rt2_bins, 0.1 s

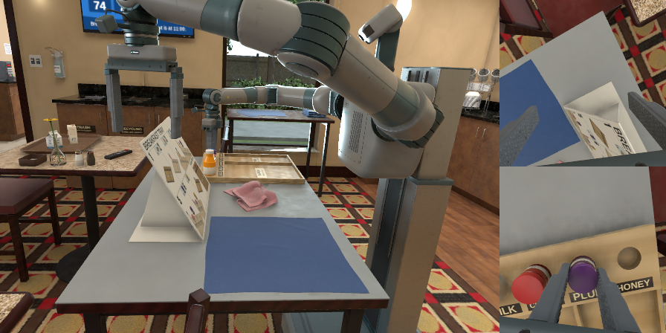R 595 -449 55, 0 0 -100, -36 -93 0, 37. L 717 322 313, 0 0 -100, 94 -35 0, 128. Base. Camera 565 1004 448, -10 -95 -30, -99 9 5

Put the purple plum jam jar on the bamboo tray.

0 128 128 128 128 128 128 188 128 128 128 128 128 128 0 128 128 128
